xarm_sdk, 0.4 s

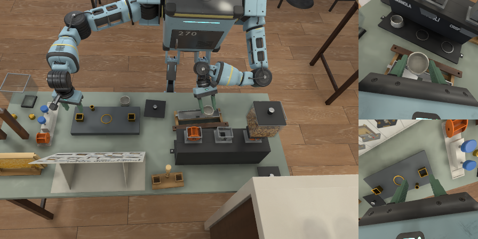R 489 -585 178, 0 0 -100, -17 -99 0, 55. L 449 56 120, 70 22 -68, 28 -96 -2, 55. Base. Camera 1147 -214 1210, -50 9 -86, 4 100 8
right.set_servo_cartesian([488.8, -585.2, 177.6, -179.7, -0.1, -9.9])
right.set_gripper_position(422)
left.set_servo_cartesian([449.2, 55.7, 119.6, -177.9, -47.2, 14.8])
left.set_gripper_position(424)
base.move(0.0, 0.0, 0.0)

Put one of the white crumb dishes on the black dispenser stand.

right.set_servo_cartesian([487.5, -591.7, 176.9, -179.7, -0.1, -10.4])
left.set_servo_cartesian([449.5, 56.0, 119.6, -177.9, -47.2, 14.9])
left.set_gripper_position(374)
